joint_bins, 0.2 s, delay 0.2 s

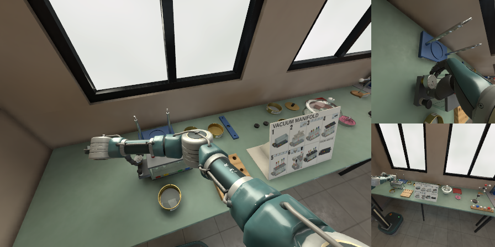R joints 65 -7 -88 71 35 -105 91, 514 135 106, -19 -22 -96, 92 -37 -10, 38, tips 13 19 125, 24 73 125, 6 72 125, -10 40 61, -21 40 55. Torso joints 780. Base. Head -12 46. Camera 133 -17 702, 68 -15 -72, -21 -98 0

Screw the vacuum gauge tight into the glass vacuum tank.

138 152 114 157 130 182 67 128 129 126 129 128 130 128 128 131 128 128 128 130 128 128 129 129 128 128 128 128 128
